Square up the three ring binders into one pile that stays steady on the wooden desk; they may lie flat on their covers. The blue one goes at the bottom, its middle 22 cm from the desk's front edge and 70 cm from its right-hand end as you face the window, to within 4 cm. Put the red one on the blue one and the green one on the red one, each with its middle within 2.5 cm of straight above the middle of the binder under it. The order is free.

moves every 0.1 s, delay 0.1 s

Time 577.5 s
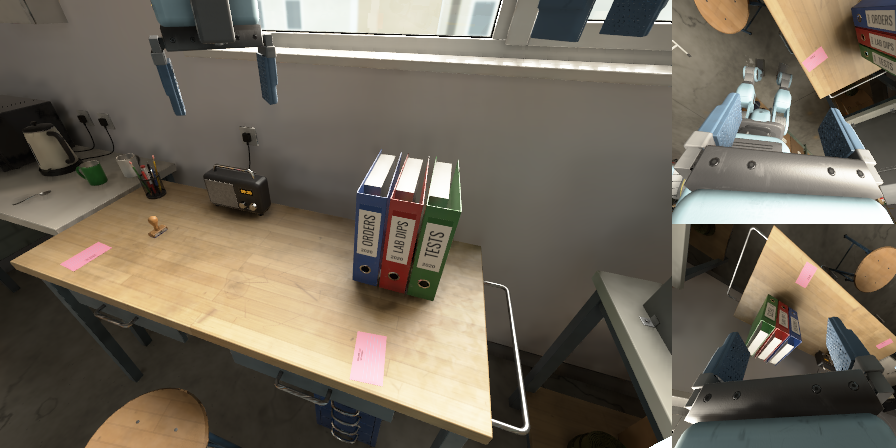C536 R560505331500600500410500457094e647480287 L468524344500600500590500543094e393502282

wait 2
R499500501500501503500
R499500504499502506500e505506499
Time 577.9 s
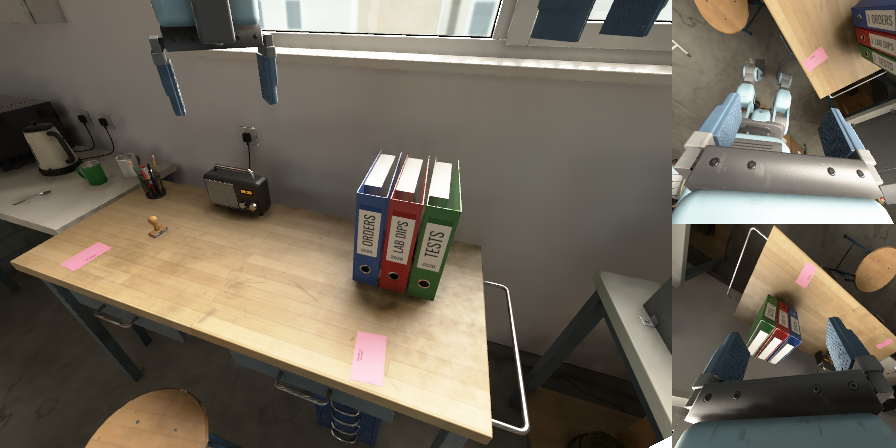C536 R559505331500600500410500457094e647480287 L468524344500600500590500543094e393502282

R499500506498504510500e507508498
R498499509497506514500e510512498
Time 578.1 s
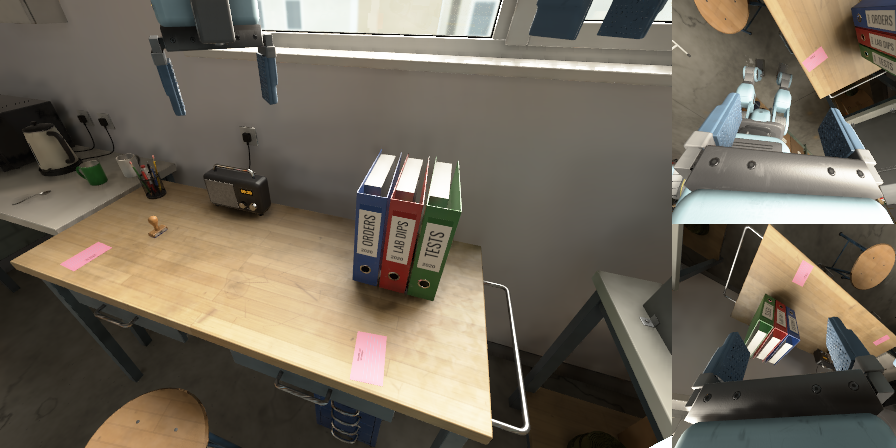C536 R559505332495600499409496458094e648481287 L468524344500600500590500543094e393502282

R497498512496507518500e512516498
R496497515496509522500e514521498
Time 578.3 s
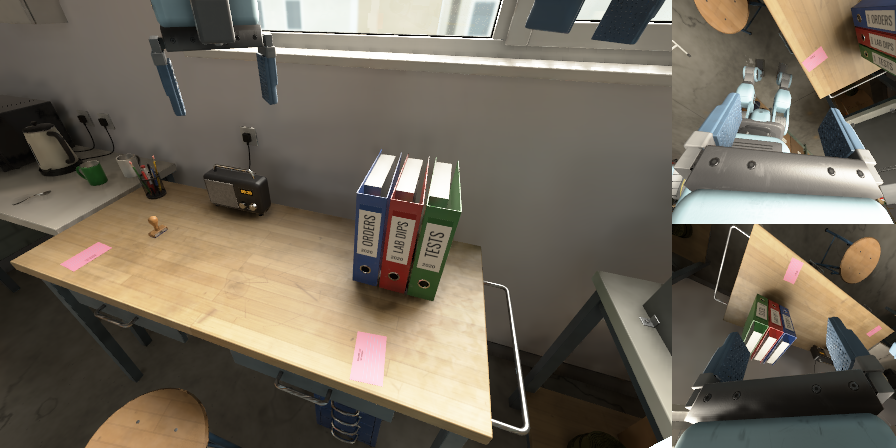C536 R559505334485599498408485463094e650484286 L468524344500600500590500543094e393502282

R496494519495511526500e515525499
R496491523493512529500e516528500
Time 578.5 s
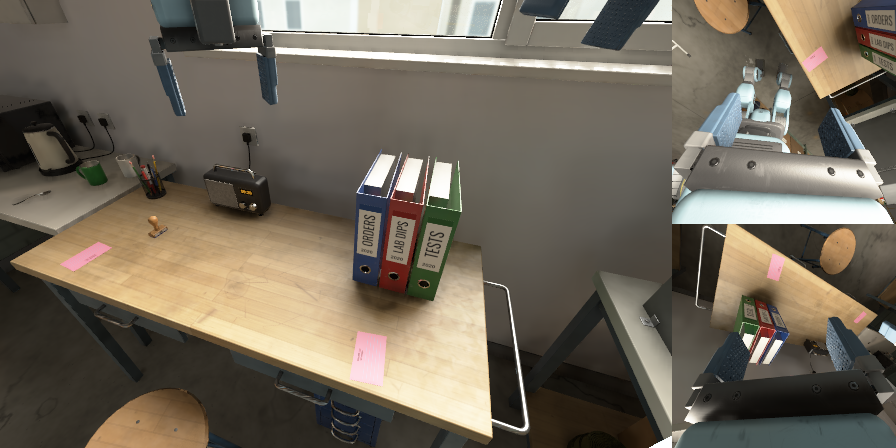C536 R558504337468595496410469470094e653488286 L468524344500600500590500543094e393502282

R498488528492514532500e516532502
R500485534491516534500e515536504
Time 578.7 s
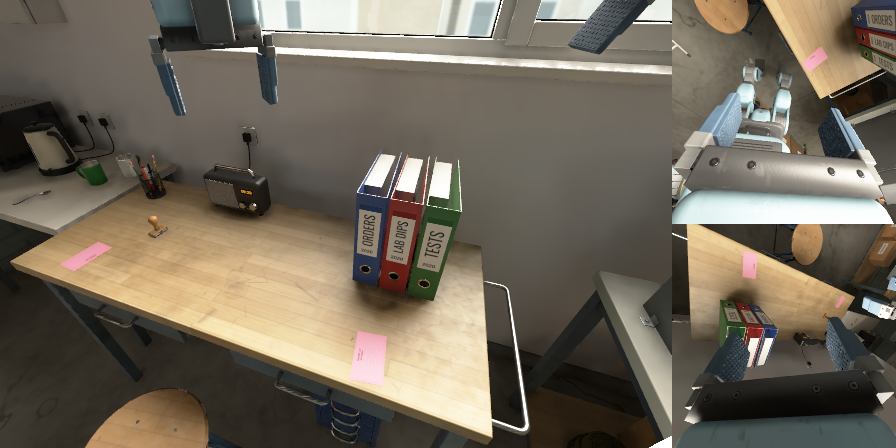C536 R557502342448585495417448480094e656494286 L468524344500600500590500543094e393502282

R503483540489517536500e513538507
R506482547487518538500e511540510
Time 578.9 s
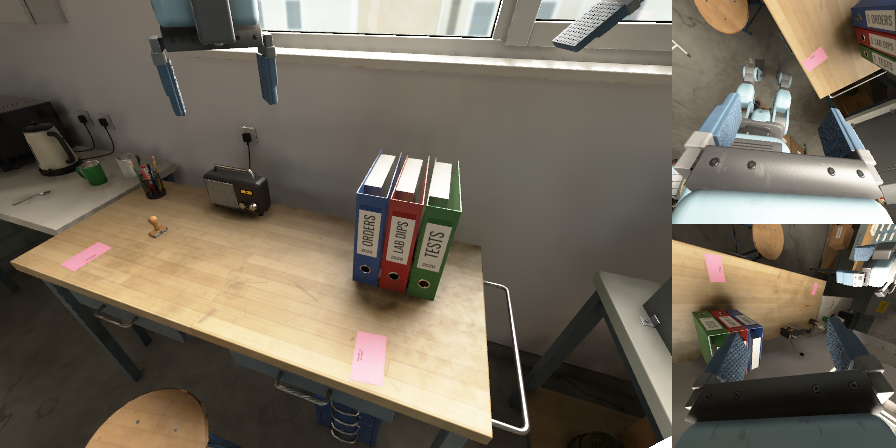C536 R557499349427568498432427494094e660502287 L468524344500600500590500543094e393502282

R510483554485520539500e509543513
R515487561482521539500e506546516
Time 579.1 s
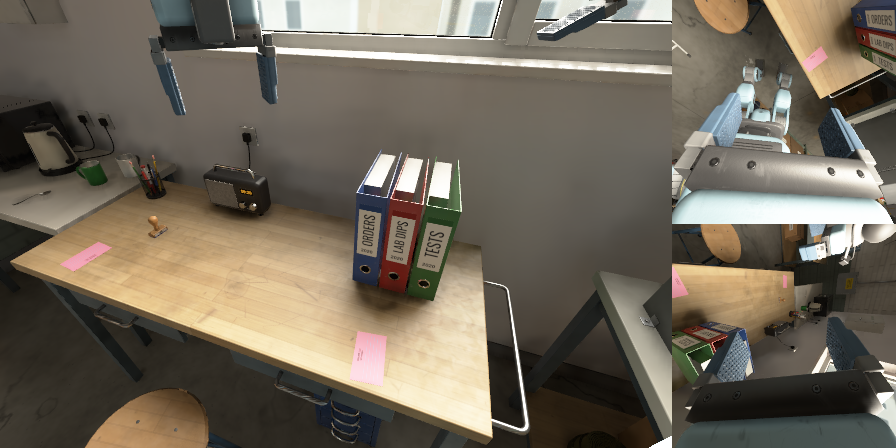C536 R558495360410544503457410510094e662511289 L468524344500600500590500543094e393502282

R519492568480521539500
R520500574477522539500
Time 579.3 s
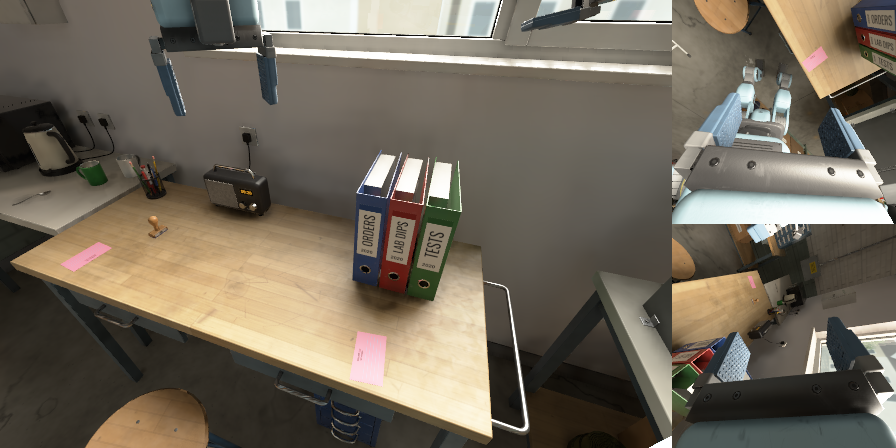C536 R561492373402516514488405528094e663521293 L468524344500600500590500543094e393502282

R519511577474522537500
R515523579472521534500
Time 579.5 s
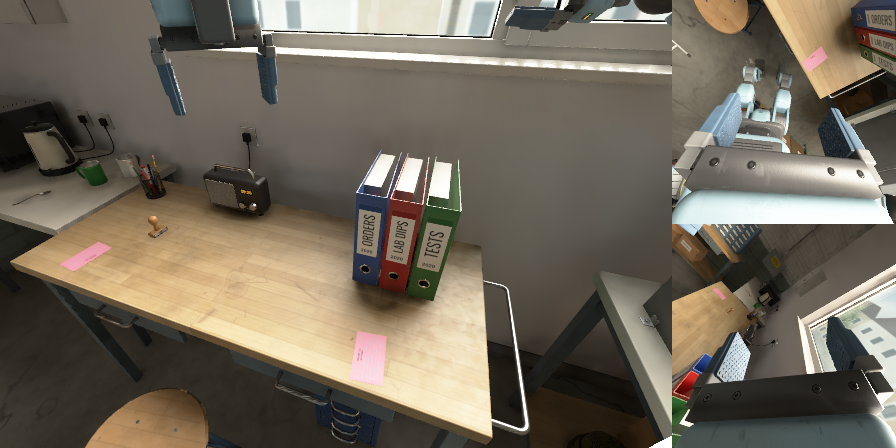C536 R566491389405491529522413543094e663530298 L468524344500600500590500543094e393502282

R510534580470520532500e482537535 Le500500500
R502546578468520529500e479530536
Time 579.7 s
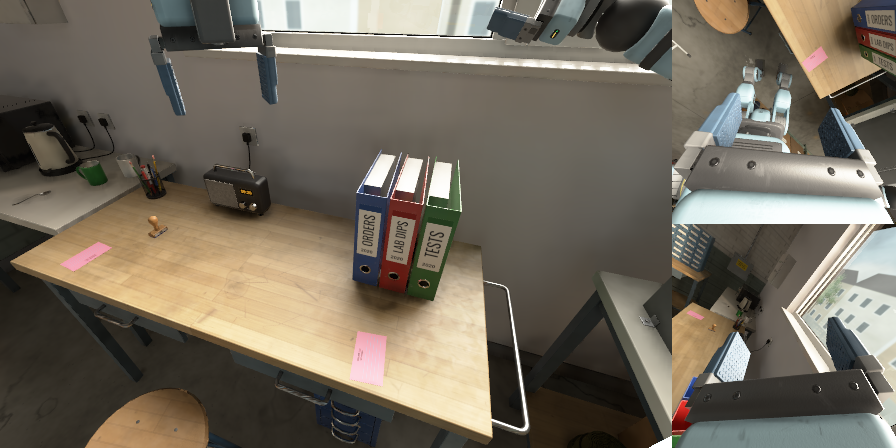C536 R570496407416475547550433554094e660539305 L468524344500600500590500543094e393502282

R493556577465520526500
R483563567465518521500
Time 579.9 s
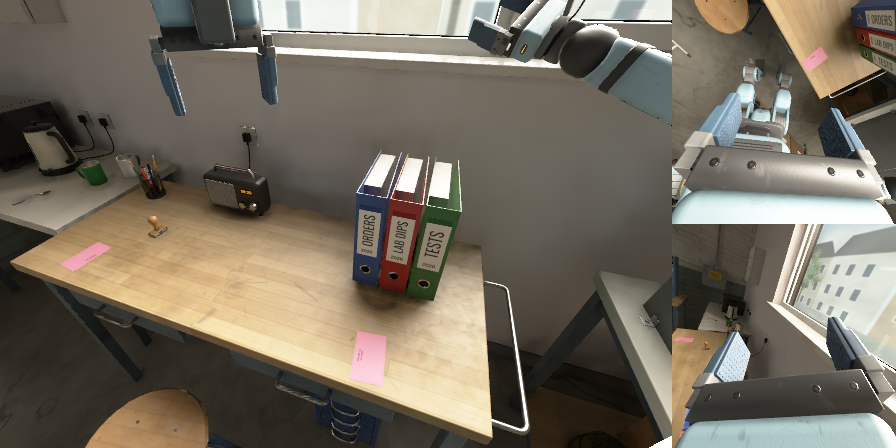C536 R571505424430471565571460558094e655545312 L468524344500600500590500543094e393502282

R477564555467518516500e469511537
R471565544468518512500e466508537
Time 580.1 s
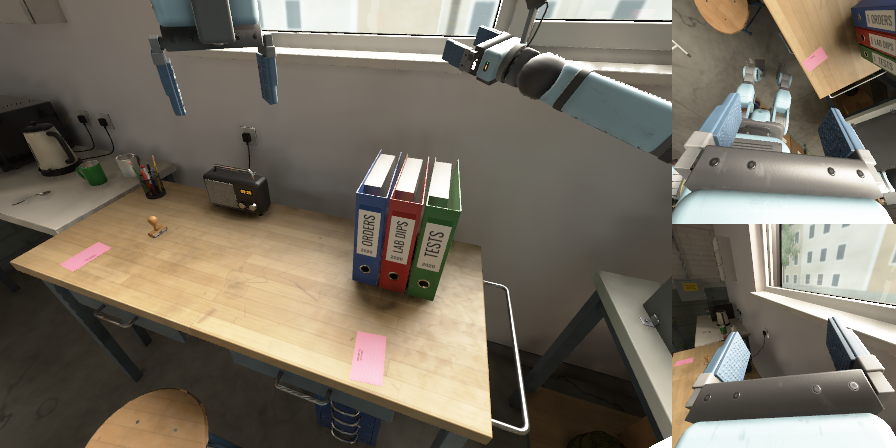C536 R567520439444480580583489555094e649549321 L468524344500600500590500543094e393502281

R467564534468516508500e465502535
R466559525470516504500e464495533
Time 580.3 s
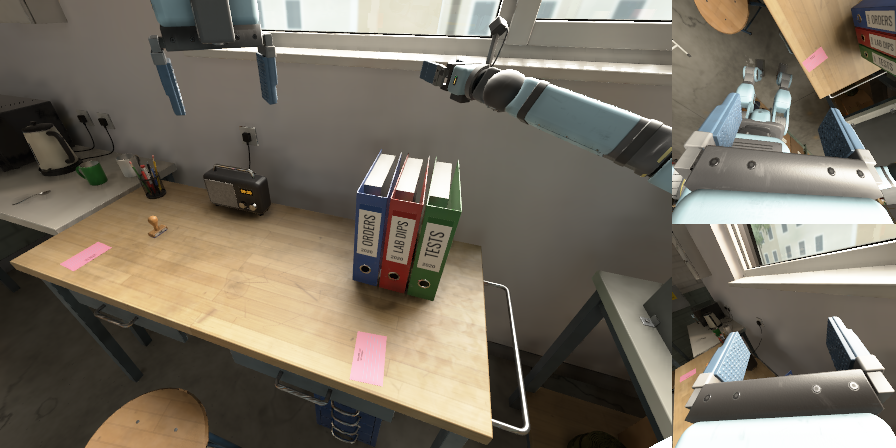C536 R561534450456497590589510544094e642551329 L468524344500600500590500543094e393502281

R467554516473516501500e464492530
R470547508475515498500e465487527
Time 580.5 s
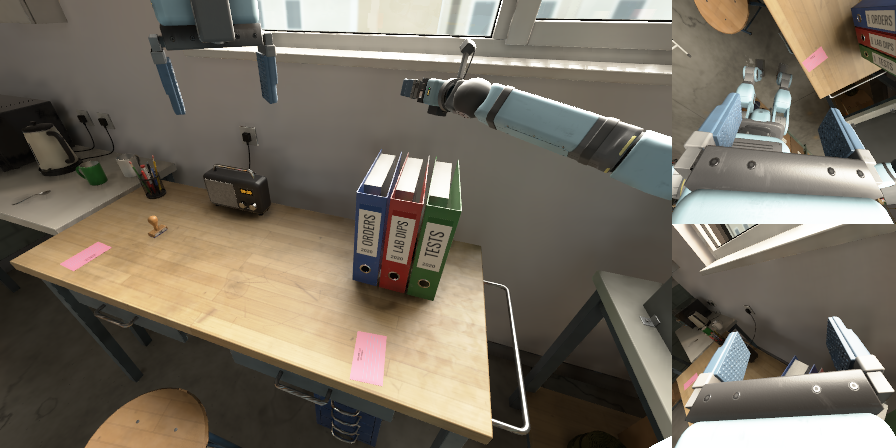C536 R554547456467517593593522529094e633550337 L468524344500600500590500543094e393502281

R474539501478514496500e467486523
R480530497481514494500e469484520
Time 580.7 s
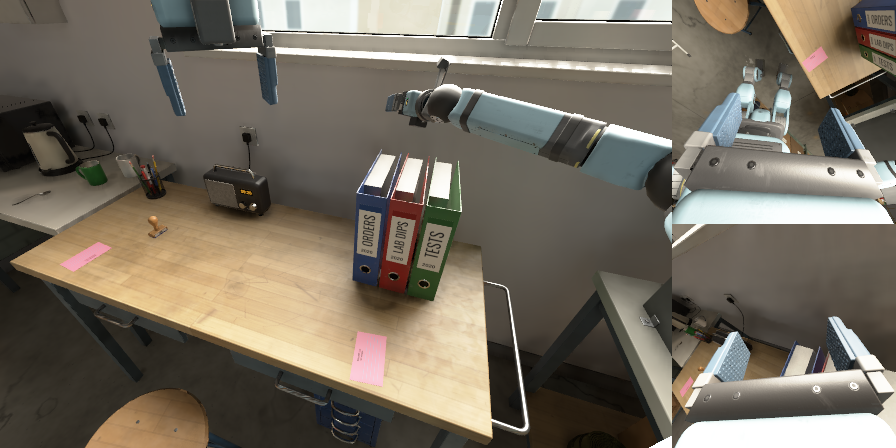C536 R547559458478535591596525514094e626548343 L468524344500600500590500543094e393502281

R485524495483514493500e470482518
R489517494485513493500e473482514 Le500501499
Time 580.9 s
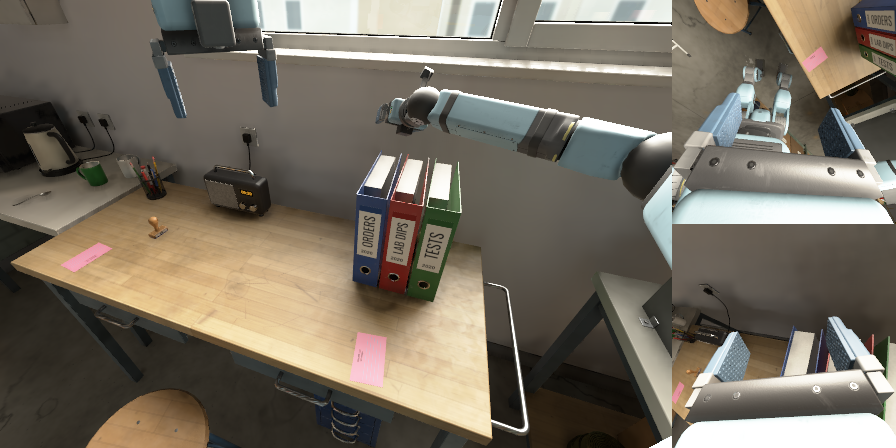C536 R542566457489549587598522500094e619545347 L468524344500600500590500543094e393502282

R492511493488512492500e476481512 Le500499499
R495507492491511493500e479484509
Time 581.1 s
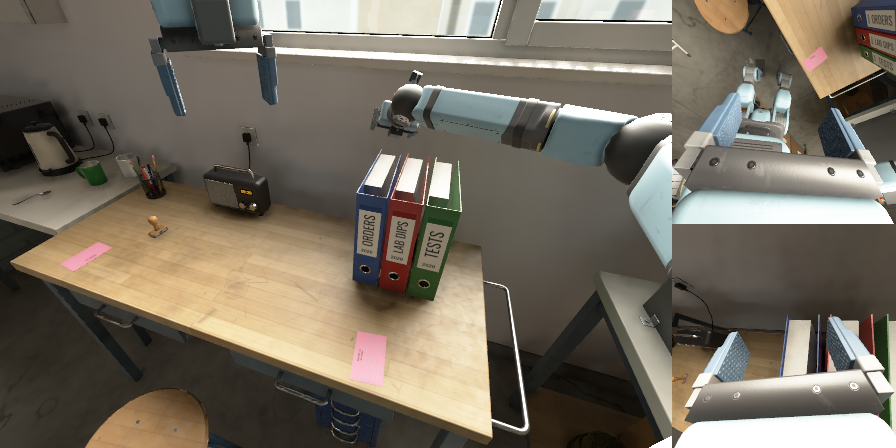C536 R539570456501559581598516488094e613540351 L468524344500600500590500543094e393502281

R497503492492509494500e482484507
R499501494494507494500e484487506
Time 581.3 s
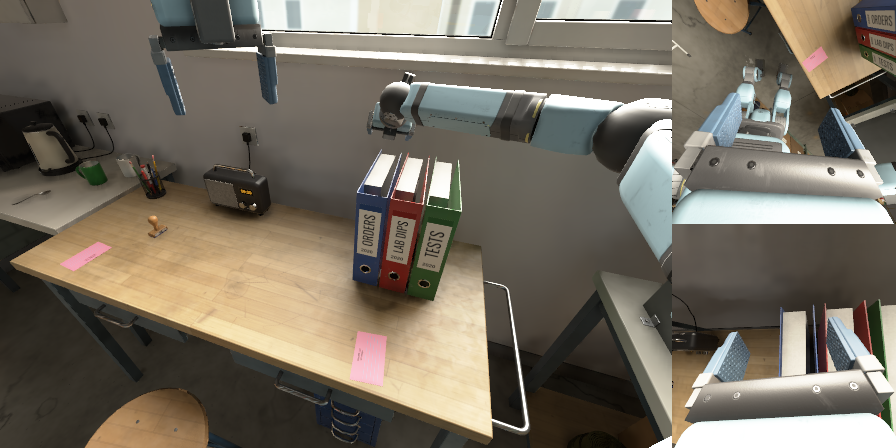C536 R538571454511564576597509478094e608536353 L468524344500600500590500543094e393502281

R499499496496506495500e489491503
R500500497497504497500e493494502
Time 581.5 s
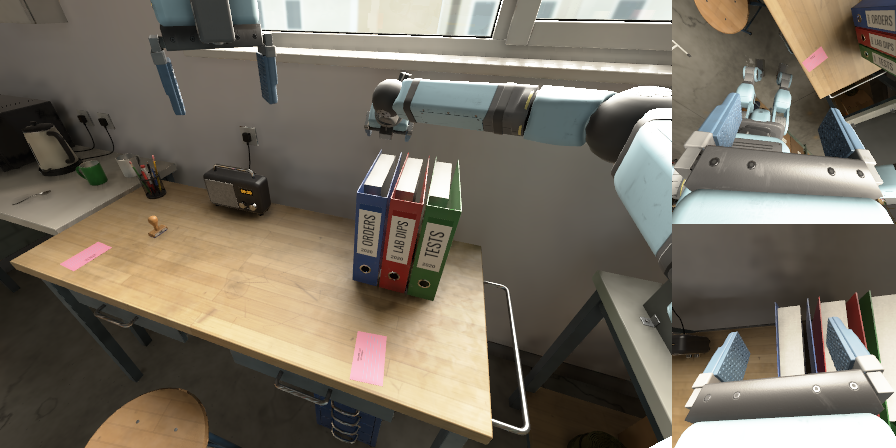C536 R538571453518567572596503472094e604533354 L468524344500600500590500543094e393502282

R500500498
hold
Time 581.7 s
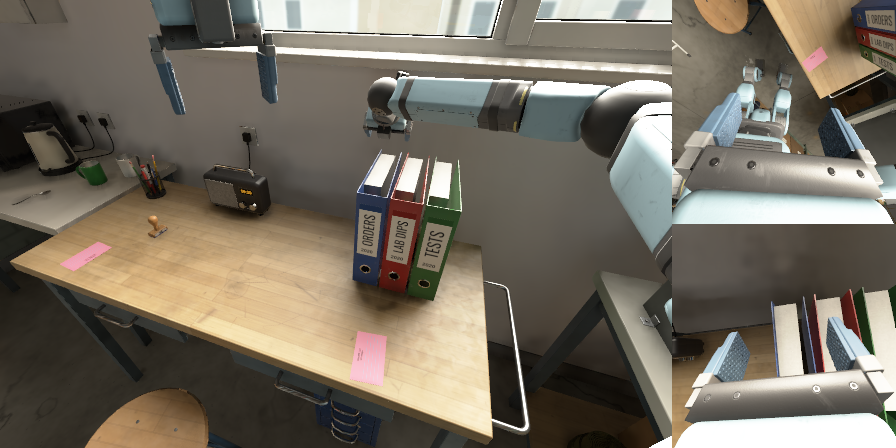C536 R538571452522568570595500469094e603532354 L468524344500600500590500543094e393502281

R500500500500501500500
hold
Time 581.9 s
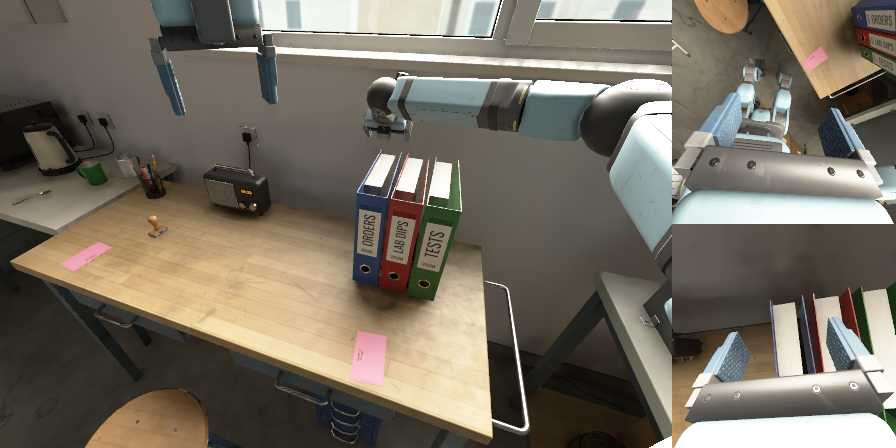C536 R538571452523568570595500469094e603532354 L468524344500600500590500543094e393502281

hold
R501509503493499503488
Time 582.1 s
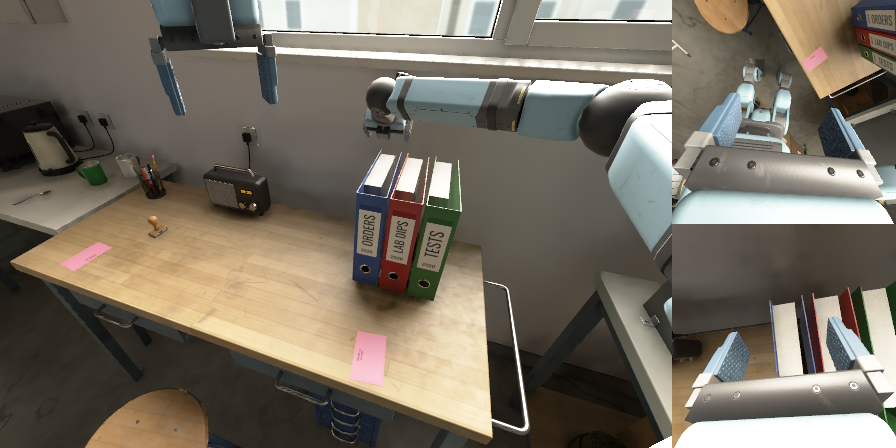C536 R538571452523568569595500468094e602532355 L468524344500600500590500543094e393502281

R502518505485499505500
R502522506483500505500
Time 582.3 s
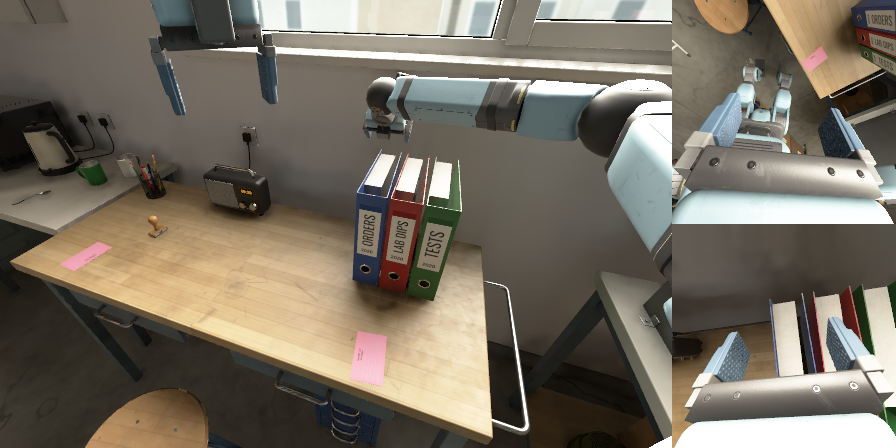C536 R538573453522572566595500469094e602532355 L468524344500600500590500543094e393502282

R500522507483500505500
R500521506483500506500
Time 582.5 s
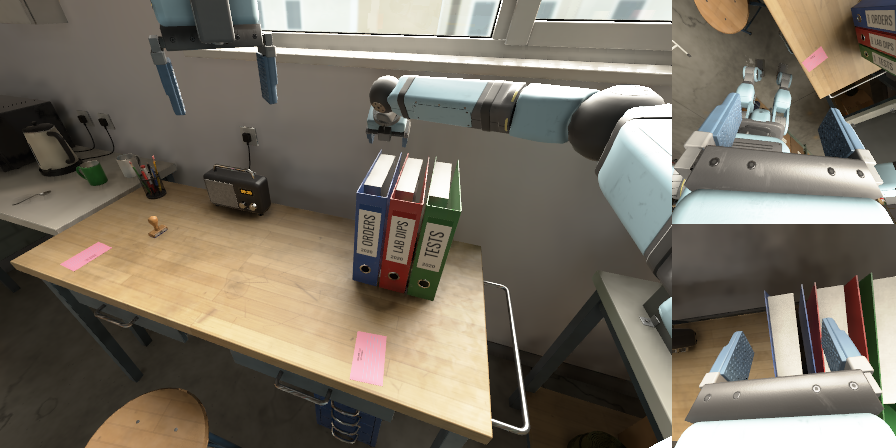C536 R538578454519581556595500469082e599534356 L468524344500600500590500543094e393502282

R501520505484500505500
R501517503490500503500
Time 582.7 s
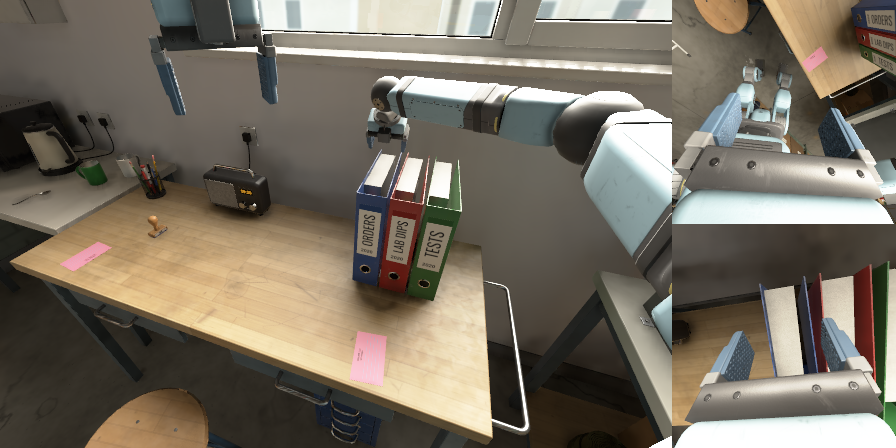C536 R538583455515588545595500469082e595537357 L468524344500600500590500543094e393502281

R500514501
R501514499
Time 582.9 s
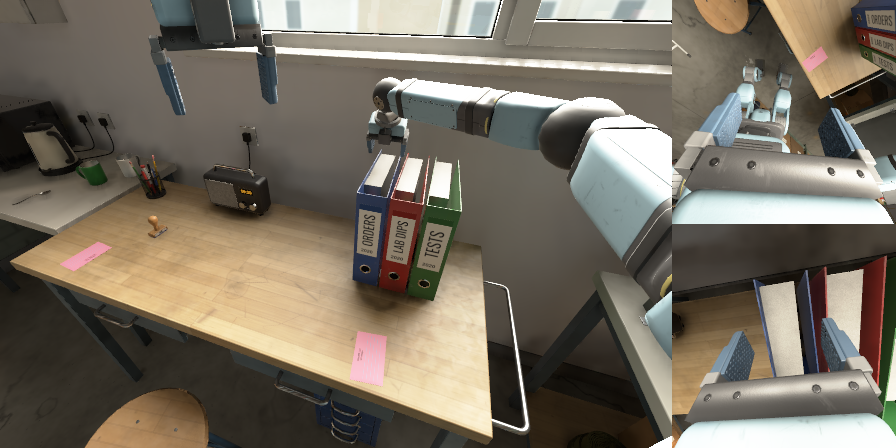C536 R539587456513592537595500469082e592539358 L468524344500600500590500543094e393502281

R500514499
R498512500499500500500e497502501
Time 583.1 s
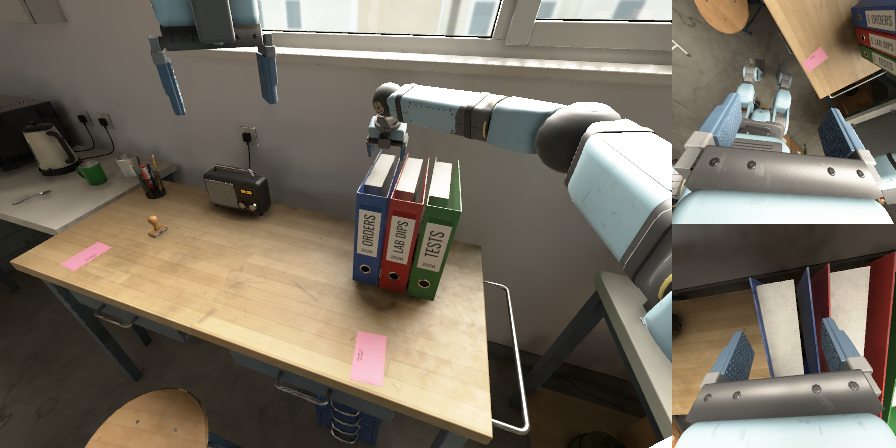C536 R539590456512592537595500469082e592540358 L468524344500600500590500543094e393502281

R497512499498500501500
R494512495495500501500
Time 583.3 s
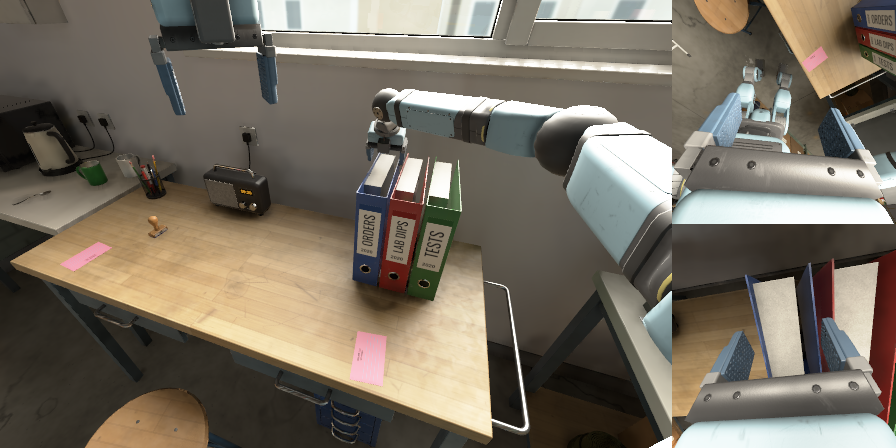C536 R538593456512592536595500469082e591541358 L468524344500600500590500543094e393502282

R492514490492500501500
R490517484490500502500
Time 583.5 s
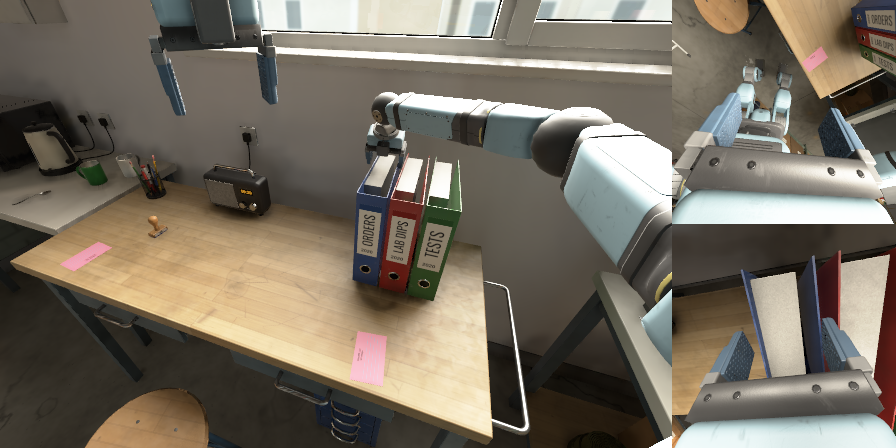C536 R537595455512594533595499469082e590542359 L468524344500600500590500543094e393502282

R490521479488500502500
R492521479488500502500
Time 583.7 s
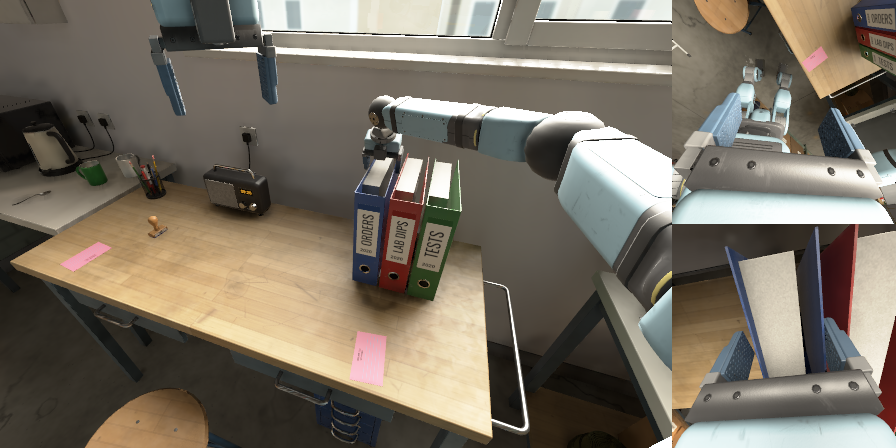C536 R535599452510596526595498469082e589544359 L468524344500600500590500543094e393502282

R496516483491501502500
R498509490495501501500
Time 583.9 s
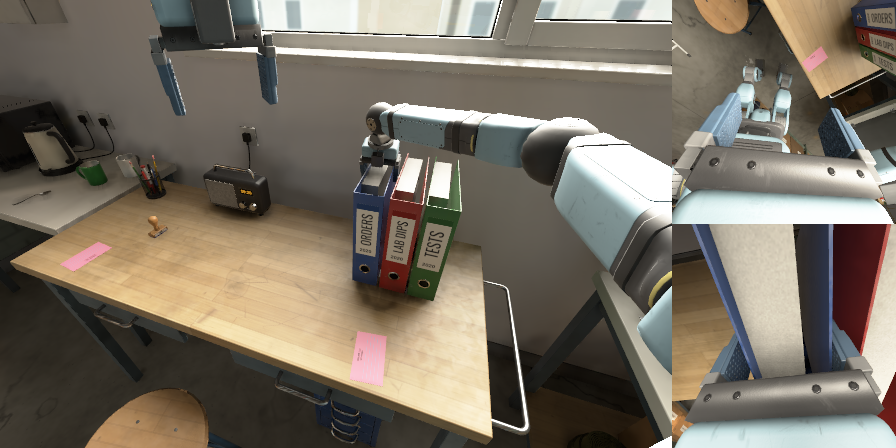C536 R534604447509598517595497469082e588546359 L468524344500600500590500543094e393502281

hold
hold
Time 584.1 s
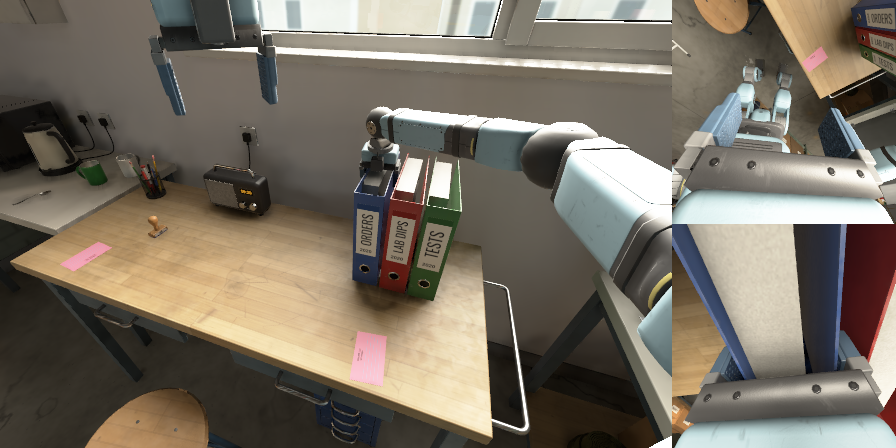C536 R533606444508599512595496469082e588547359 L468524344500600500590500543094e393502281

R500500501500500500460
R500499500500500500460
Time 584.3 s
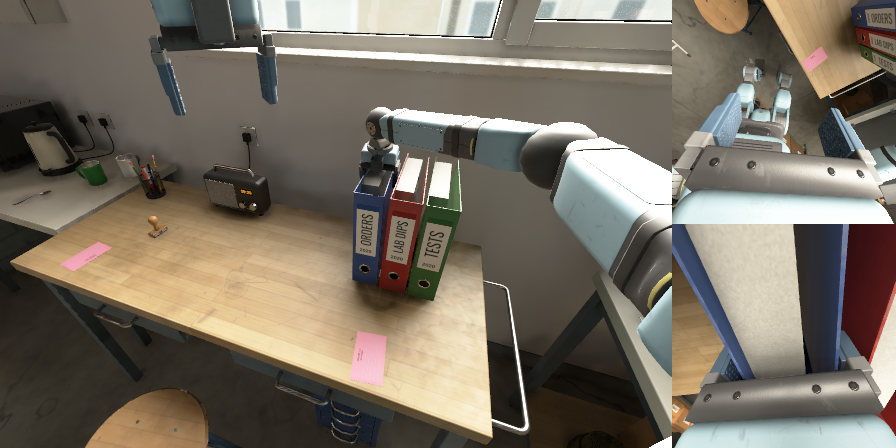C536 R533606444508599512595496469082e588547359 L468524344500600500590500543094e393502281

R500499500500500500460
R500500500500500500460
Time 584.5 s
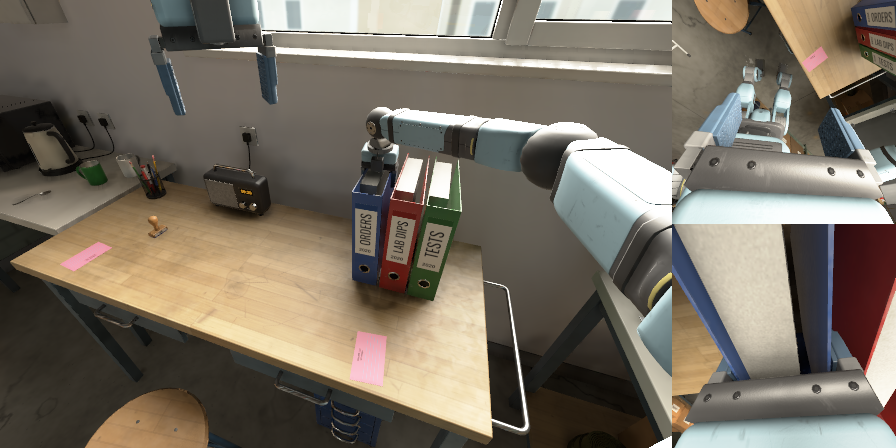C536 R533606444508599512595496469072e588547359 L468524344500600500590500543094e393502281

R500499500500500500490
R500499501500500500490
R500499501500500500490
hold
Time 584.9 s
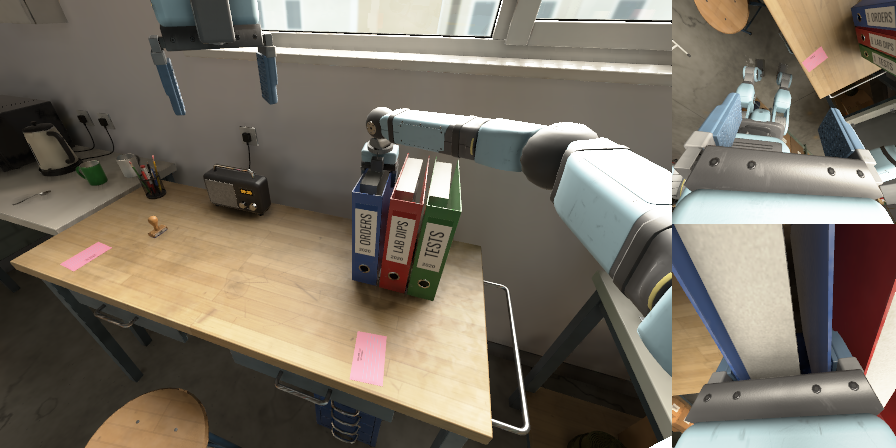C536 R533606444508599512595496469072e588547359 L468524344500600500590500543094e393502281

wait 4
R492491501
R482483501501500502500
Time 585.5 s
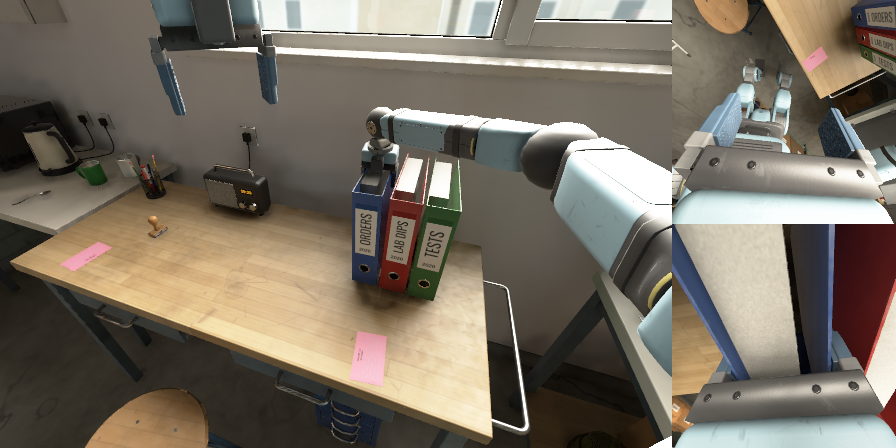C536 R533606444508599512595497469072e588547359 L468524344500600500590500543094e393502281

R468477496502500507500e494491501
R459477489503501512500e499492500
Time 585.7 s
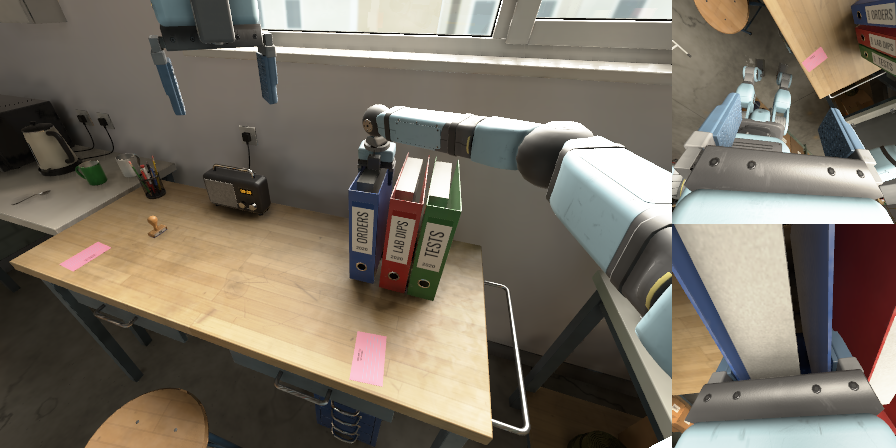C537 R529604444507599513595498469072e586546358 L468524344500600500590500543094e393502281

R455480482504500514500e502498500
R455487480504500516500e506504499 Le498497500
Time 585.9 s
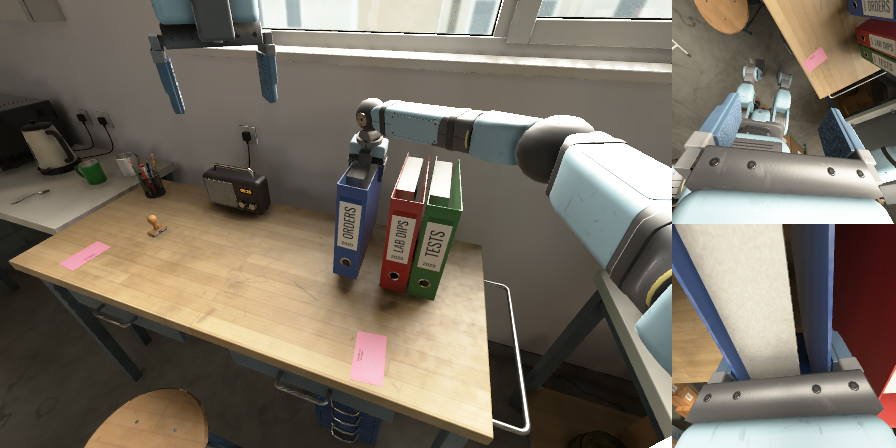C537 R521599443498599516594507468072e586544359 L468523344500600500590500543094e394501281

R456497479504500517500e507507498
R457505478504500517500e505513499
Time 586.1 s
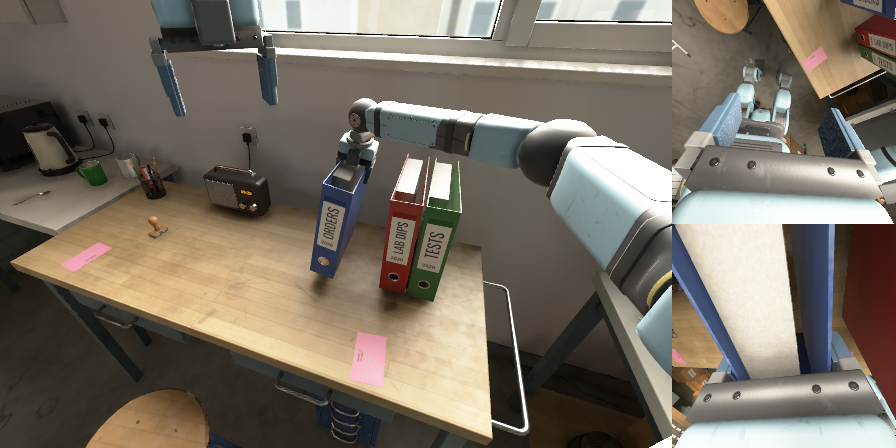C536 R510598439486597521593520469072e588547359 L468524344500600500590500543094e393502281

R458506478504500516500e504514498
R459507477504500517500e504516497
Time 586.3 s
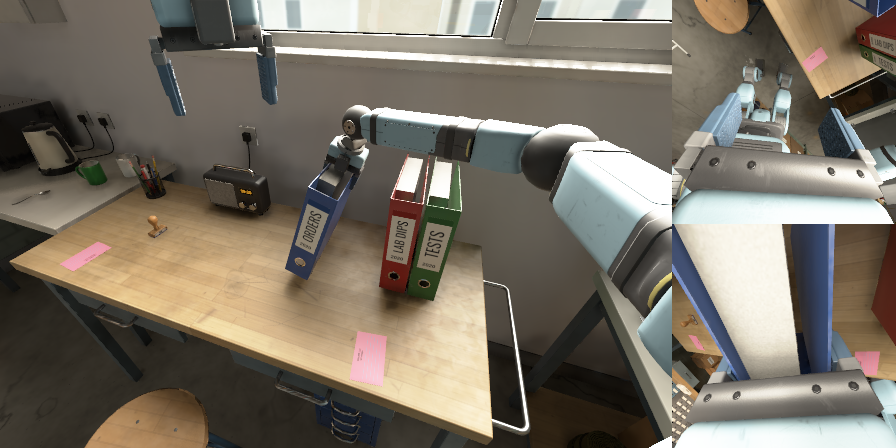C537 R501600434474593525589533469072e589549358 L468524344500600500590500543094e393502281

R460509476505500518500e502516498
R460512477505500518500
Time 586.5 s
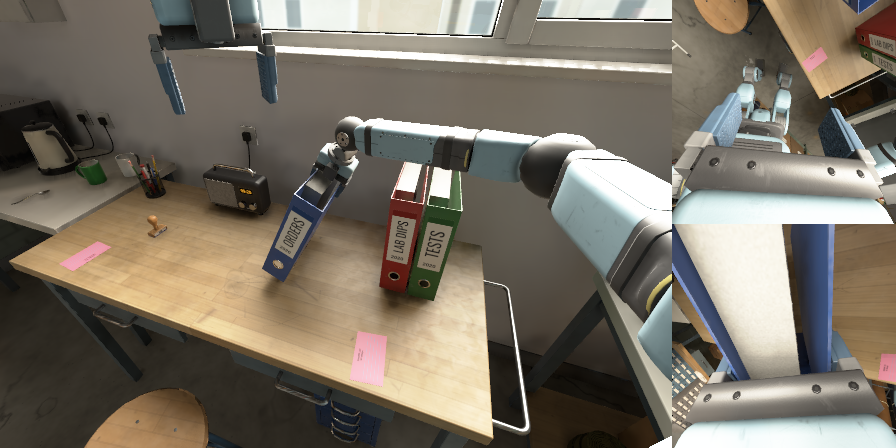C537 R492602430462588528584545470072e590552357 L468524344500600500590500543094e393502281

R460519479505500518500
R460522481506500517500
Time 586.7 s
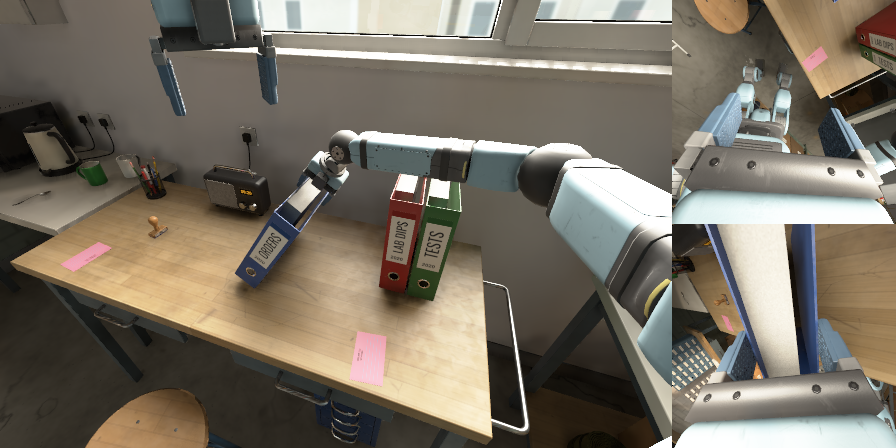C536 R482605426451581532577558472072e589556358 L468524344500600500590500543094e393502282

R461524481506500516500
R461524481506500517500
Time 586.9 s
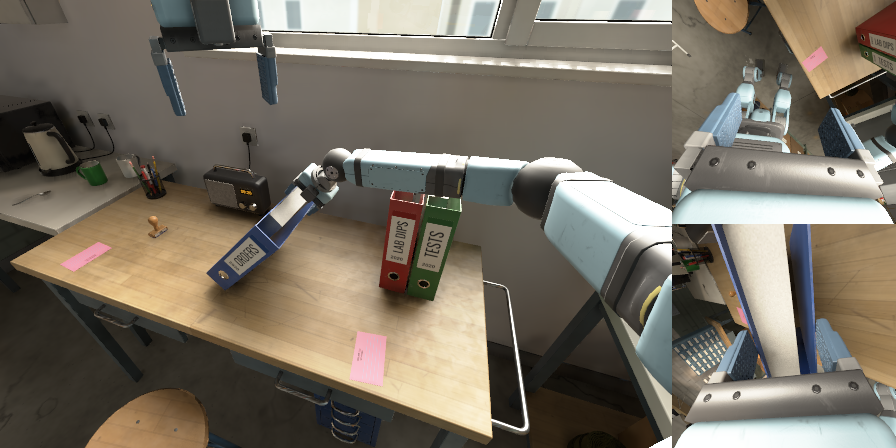C536 R474609421440572536568569475071e588562356 L468524344500600500590500543094e393502281

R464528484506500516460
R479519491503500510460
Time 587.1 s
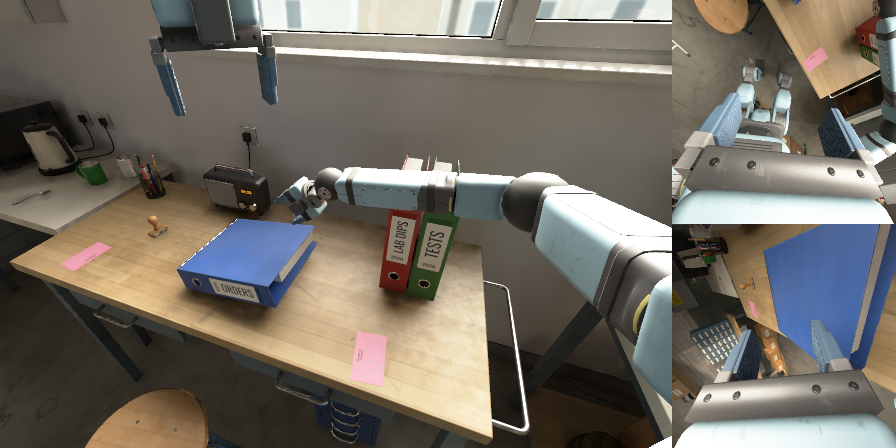C536 R465615417432562539558578478062e585569355 L468524344500600500590500543094e393502281

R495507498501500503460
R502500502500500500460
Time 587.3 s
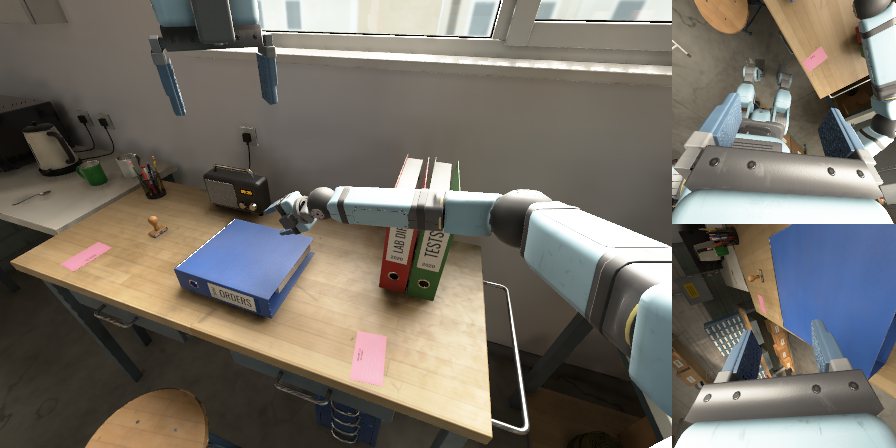C536 R459619415426555540551583480054e582575354 L468524344500600500590500543094e393502282

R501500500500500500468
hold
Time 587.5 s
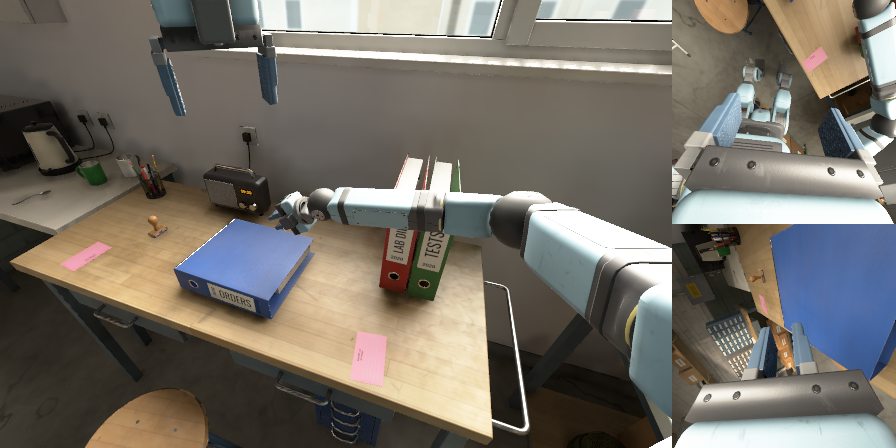C536 R459619415426555540551584480014e582575354 L468524344500600500590500543094e393502281

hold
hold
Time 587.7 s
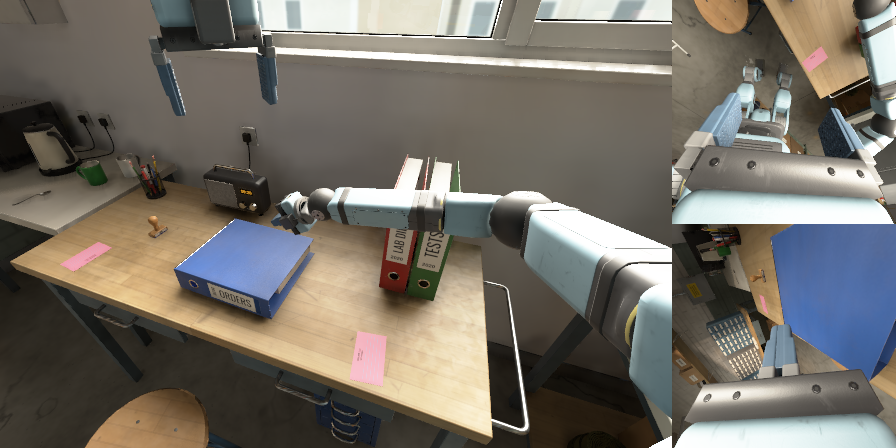C536 R459619415426554540551584480000e582575354 L468524344500600500590500543094e393502282

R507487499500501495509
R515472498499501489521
